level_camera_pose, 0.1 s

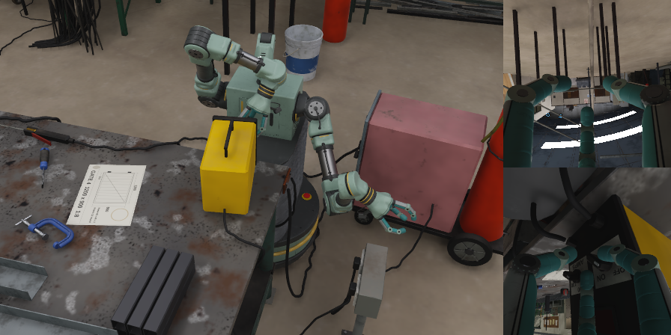R -11 1137 1489, -42 83 -37, 7 -38 -92, 30, tips 0 -23 147, 20 11 147, -20 11 147. L 527 1274 1181, 83 51 -21, 1 37 93, 44, tips 0 30 147, 26 -15 146, -26 -15 147. Camera 2003, 0 66 75, 100 -1 0
R497784622458583463507462408030t500500500i500500500m500500500 L632818545583551479501537593044t500500500i500500500m500500500

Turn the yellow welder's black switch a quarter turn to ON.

R496784622457582462508461408030t500499500 Lm499499500
